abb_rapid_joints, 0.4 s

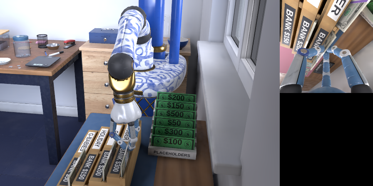R joints -13 64 -2 46 8 68 -90, 689 155 131, 3 11 -99, -16 98 10, 5, tips 0 -14 145, 7 4 146, -8 4 146. Torso joints 528. Base. Camera 1454 405 650, -88 -25 -39, -28 96 1
MoveAbsJ [-12.5,63.6,-2.3,46.1,8.4,67.5,-90.4], vmax, fine, tool0;
g_MoveTo 5.0;
Set_thumb [0.0,-14.3,145.4];
Set_index [6.7,4.4,146.2];
Set_middle [-8.0,4.4,146.0];
Set_torso [527.8];
Set_base [0.0,0.0,0.0];

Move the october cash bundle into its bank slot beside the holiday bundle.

MoveAbsJ [-13.1,60.9,-3.3,48.0,8.9,68.4,-90.4], vmax, fine, tool0;
g_MoveTo 26.2;
Set_thumb [0.0,-22.1,146.4];
Set_index [18.0,10.4,146.8];
Set_middle [-17.7,10.3,146.7];
